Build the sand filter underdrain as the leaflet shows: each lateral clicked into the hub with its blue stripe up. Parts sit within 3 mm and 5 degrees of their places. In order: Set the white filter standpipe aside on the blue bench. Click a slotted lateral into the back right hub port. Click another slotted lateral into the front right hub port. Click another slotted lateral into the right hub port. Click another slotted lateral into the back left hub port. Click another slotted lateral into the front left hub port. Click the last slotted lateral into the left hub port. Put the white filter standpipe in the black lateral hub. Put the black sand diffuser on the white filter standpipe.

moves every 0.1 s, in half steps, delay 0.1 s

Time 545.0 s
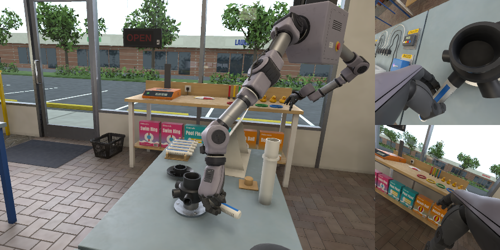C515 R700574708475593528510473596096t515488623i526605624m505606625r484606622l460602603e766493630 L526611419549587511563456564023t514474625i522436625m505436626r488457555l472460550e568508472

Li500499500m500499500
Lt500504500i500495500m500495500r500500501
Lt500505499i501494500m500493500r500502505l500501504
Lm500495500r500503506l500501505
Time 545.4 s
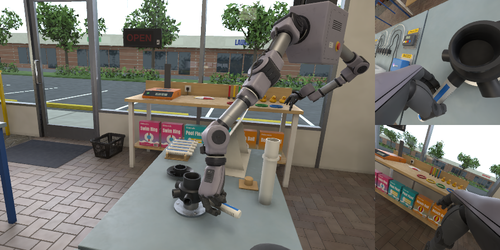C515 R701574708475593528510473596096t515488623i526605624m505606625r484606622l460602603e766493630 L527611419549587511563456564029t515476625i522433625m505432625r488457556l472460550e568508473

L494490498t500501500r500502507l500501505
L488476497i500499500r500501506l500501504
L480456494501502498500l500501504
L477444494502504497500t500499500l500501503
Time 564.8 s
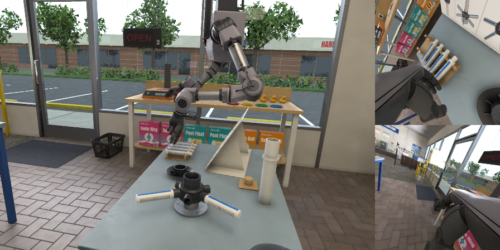C515 R467574759462592499433473569096t515488623i526605624m505606625r484606622l460602603e569493758 L482596538462588472488465407034t515477624i523429625m505429625r489460566l473462560e573527530

L501500498 B507455485
B505465488
B504477492
B502490496
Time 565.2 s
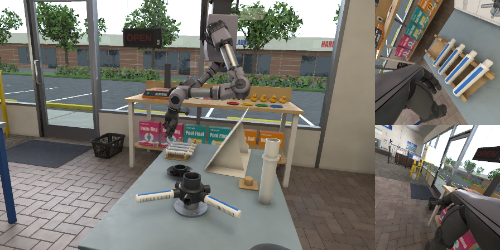C515 R470574782462593501436473572096t515488623i526605624m505606625r484606622l460602603e572493777 L475596562460588473484465408034t515477624i523429625m505429625r489460566l473462560e565527549

hold
hold
hold
hold
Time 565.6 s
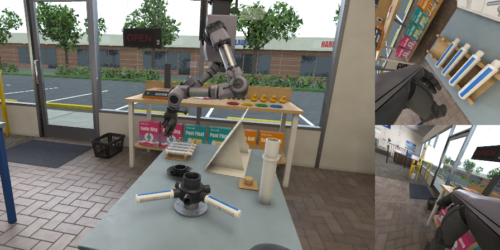C515 R471574784462593501437474573096t515488623i526605624m505606625r484606622l460602603e572493779 L474596564460588473483464408034t515477624i523429625m505429625r489460566l473462560e564527551

hold
hold
L514502512
L531506526501502503500
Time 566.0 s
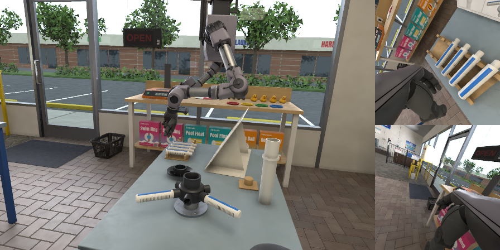C515 R471574785462593501437473573096t515488623i526605624m505606625r484606622l460602603e572493779 L474596564460588473483464408034t515477624i523429625m505429625r489460566l473462560e564527551

L551512542501504506500
L565514554502506508500
L574514562503506509500
L578514563504504508500
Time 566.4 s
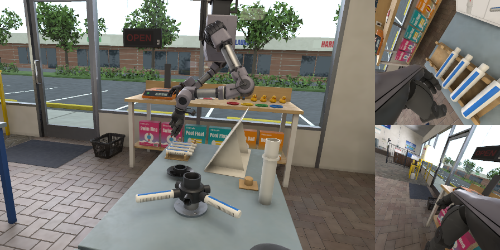C515 R471574785462593501437473573096t515488623i526605624m505606625r484606622l460602603e572493779 L485598574456586476482465408034t515477624i523429625m505429625r489460566l473462560e574527559

L578516563503504507500
L578516563502506508500
L572520561503506507500
L562526551503504507500
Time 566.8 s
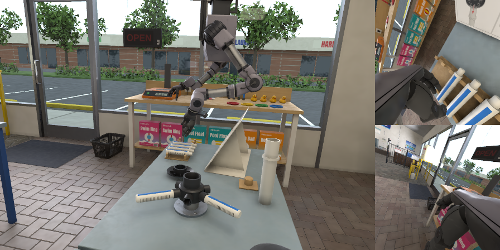C515 R471574785462593501437473573096t515488623i526605624m505606625r484606622l460602603e572493779 L501602587450584479481465408034t515477624i523429625m505429625r489460566l473462560e590524578

L535532531
L511532512
L497520501
hold
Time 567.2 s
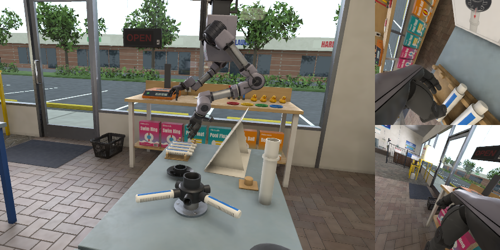C515 R471574785462593501437473573096t515488623i526605624m505606625r484606622l460602603e572493779 L507608592448583480480466408034t515477624i523429625m505429625r489460566l473462560e595521589

hold
hold
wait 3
L492512497500502500500
L485524494
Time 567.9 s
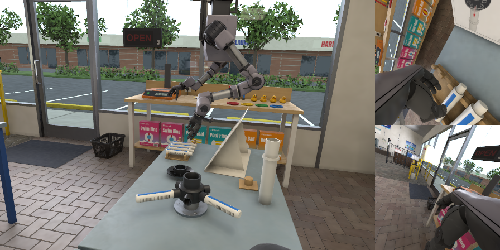C515 R471574785462593501437473573096t515488623i526605624m505606625r484606622l460602603e572493779 L507608592448583480480466408034t515477624i523429625m505429625r489460566l473462560e595522589

L480530491
L483526493
L485524494
L485522494t500499500i500501500m500502500
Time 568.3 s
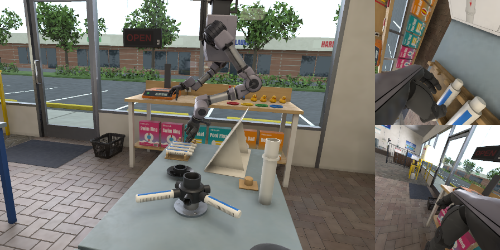C515 R471574785462593501437473573096t515488623i526605624m505606625r484606622l460602603e572493779 L503613591448583481479466408034t515477624i523429625m505429625r489460566l473462560e590525587

L485522494t500496500i500504500m500505500
L487520494m500505500
L492512497t500496500i500504500m500505500
Lt500497500i500504500m500505500
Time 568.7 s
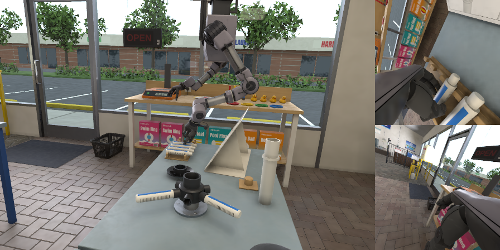C515 R471574785462593501437473573096t515488623i526605624m505606625r484606622l460602603e572493779 L500618590448583481480466408027t515475624i522432625m505433625r489460566l473462560e587528586

Lt500501500i500504500m500505500
Li500504500m500499500
Lt500501500i500505500m500499499
Li500505500
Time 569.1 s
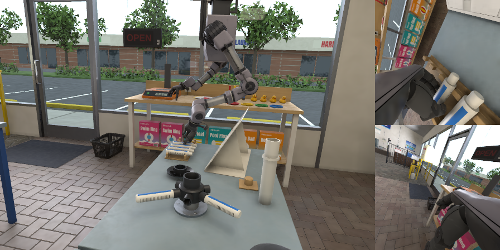C515 R471574785462593501437473573096t515488623i526605624m505606625r484606622l460602603e572493779 L500618590448583481479466408025t515475624i522436625m505436626r489460566l473462560e586529586

L500498500t501492499i500503499m500505499l500500499
L500484500t502482495i499507497m500510497r500500497l500500497
L498464499t502476493i499510496m500512496
L497444493t502478493r500500497l500500497
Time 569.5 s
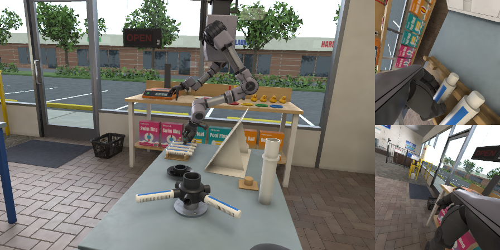C515 R471574785462593501437473573096t515488623i526605624m505606625r484606622l460602603e572493779 L500617590448583481480466408022t515474624i522438625m505437625r489460565l473462559e587528586

L487434484500496500500t502478493i499511496r500500497l500500498
L464440461500490500500m500511495l500500498
L439452437499484497500t502476492i499513496m500513495r500500497l500500498
L423464421499482497500t502474491r500499497l500500498
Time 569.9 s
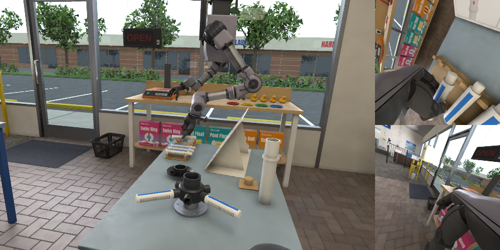C515 R471574785462593501437474573096t515488623i526605624m505606625r484606622l460602603e572493779 L497605586449583479482466408020t515473624i522438625m505437625r489460561l473462555e589525579

L421468420498480496500l500499498
L424472420497480498500m500513494r500499498l500499498
L423472421497480498500
L426472421499480497500i499513495r500499498l500499498
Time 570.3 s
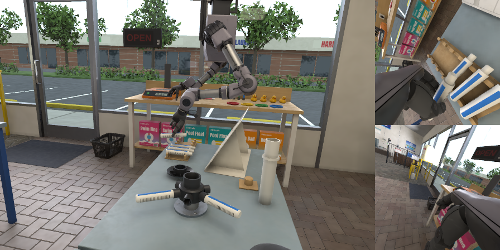C515 R471574785462593501437474573096t515488623i526605624m505606625r484606622l460602603e572493779 L482598569454584471494465407020t515473624i522438625m505437625r488459558l473461553e576525558

L431474427499482497500
L447480442498486499500
L464486461498490499500
L483492482498494499500
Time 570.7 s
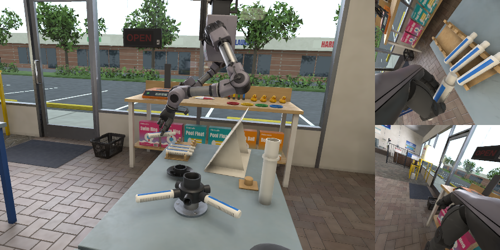C515 R470574784462593501437474573096t515488623i526605624m505606625r484606622l460602603e572493779 L468593554460585465505464407020t515473624i522439625m505437625r488458556l472460551e563521542

hold
L500500500
hold
B500501501
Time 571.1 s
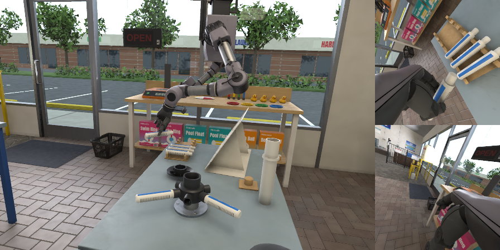C515 R471574785462593501437473573096t515488623i526605624m505606625r484606622l460602603e572493779 L466592552461585464508464407020t515473624i522439625m505437625r488458556l472460551e561521541

B505504507
B513509519
L497498498 B524516533
B533523546
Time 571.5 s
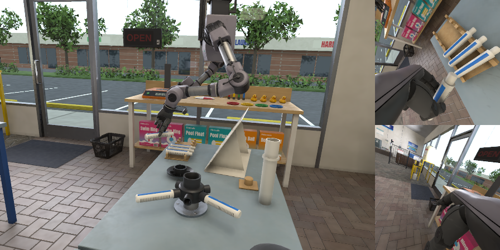C515 R463574780462593500434473571096t515488623i526605624m505606625r484606622l460602603e567493778 L466592547463585462511464407020t515473624i522439625m505437625r488458556l472460551e561521540

B541529557
B546534567
B551538575
B553539577
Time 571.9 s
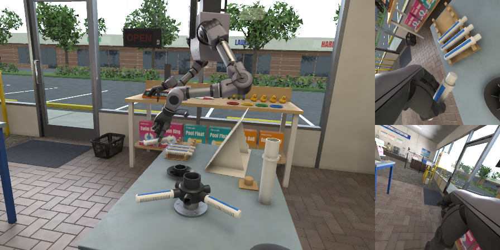C515 R425574751463592493423473558096t515488623i526605624m505606625r484606622l460602603e531493768 L467592522469585457527464411020t515473624i522439625m505437625r488458556l472460551e563521532

B554540579
B554540579
B550538573
B545534566
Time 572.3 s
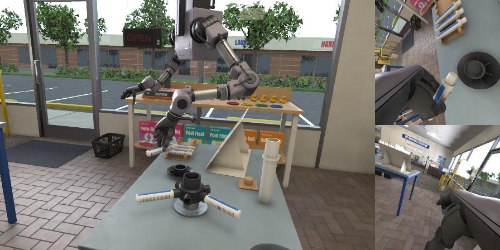C515 R383574704465593485412473540096t515488623i526605624m505606625r484606622l460602603e484493745 L476592490480585451546464419020t515473624i522439625m505437625r488458556l472460551e567521521

B538528556
B531522545
B523516533
B513509519
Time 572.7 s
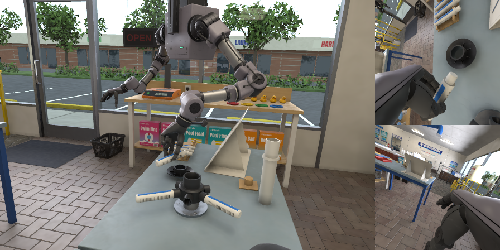C515 R362574667468593480407473526096t515488623i526605624m505606625r484606622l460602603e452493721 L487592470487585448558464427020t515473624i522439625m505437625r488458556l472460551e572521514

hold
hold
hold
hold
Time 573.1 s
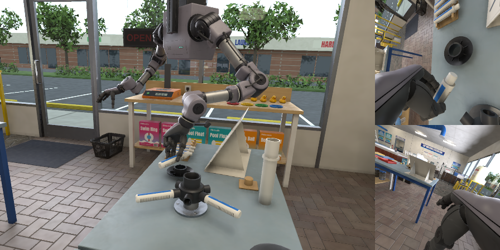C515 R360574662468593479407473524096t515488623i526605624m505606625r484606622l460602603e447493715 L489592468489585448559464428020t515473624i522439625m505437625r488458556l472460551e573521513

hold
hold
hold
L493500478500494500500
L485502451499488502500
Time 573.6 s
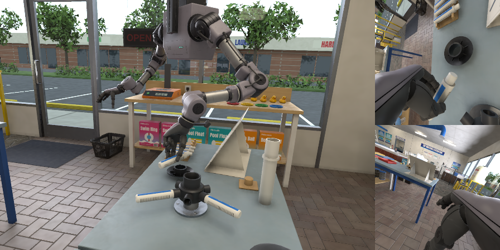C515 R360574662468593479407473524096t515488623i526605624m505606625r484606622l460602603e447493715 L489592468489585448559464428020t515473624i522439625m505437625r488458556l472460551e573521513

L474502420499482502500i499512496m500514494r500499500l500499500
L470500402499478502500
L467500391498476503500t503472490m500515493
L471502389498474503500t503470489i499514495m500516493
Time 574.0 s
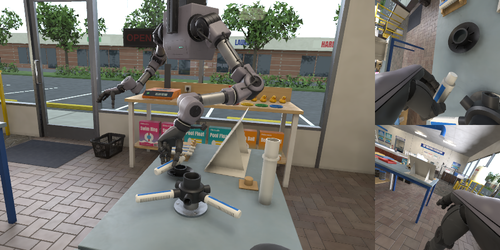C515 R360574662468593479407473524096t515488623i526605624m505606625r484606622l460602603e447493715 L484593453494584447568464436020t515473624i522438625m505437625r488457556l472460551e565524507

L479504384498472503500
L486504382498472503500
L500508382496474502500
L516514388496474502500
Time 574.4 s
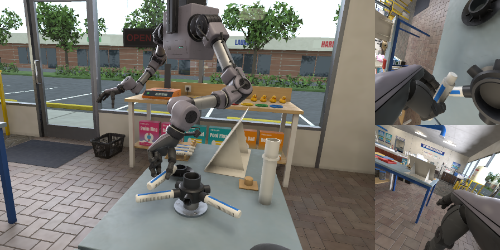C515 R360574662468593479407473524096t515488623i526605624m505606625r484606622l460602603e447493715 L480593429502584446579466450020t515473624i522439625m505438625r488457556l472460551e550526498

L534526393493474503500
L549536403493476503500
L561552428493478503500
L563562453493480503500
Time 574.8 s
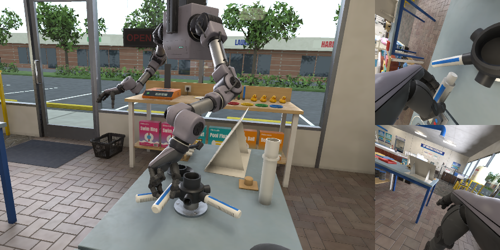C515 R360574662468593479407473524096t515488623i526605624m505606625r484606622l460602603e447493715 L486598407510583445588466466020t515473624i522439625m505438625r488457556l472460551e538524490

L549562485494486501500
L527548506497492501500
L512530511
hold
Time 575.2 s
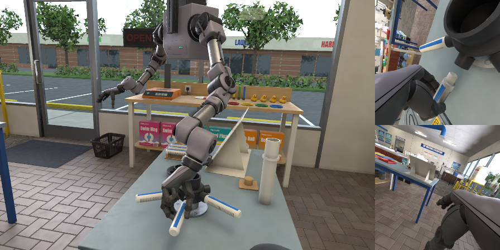C515 R360574662468593479407473524096t515488623i526605624m505606625r484606622l460602603e447493715 L496609402515581444591467476020t515473624i522439625m505438625r488457556l472460551e533524489

hold
hold
hold
hold
hold
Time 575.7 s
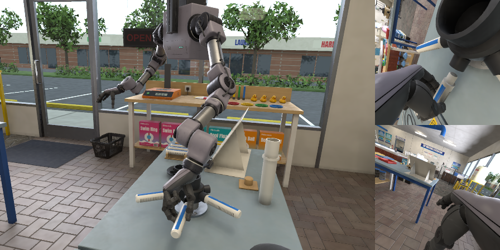C515 R360574662468593479407473524096t515488623i526605624m505606625r484606622l460602603e447493715 L497611402515581444591467477020t515473624i522439625m505438625r488457556l472460551e533525489

L501500506499500497500
L500500510497498493500
L501500513498498492500
L499500512499498494500
L500500514
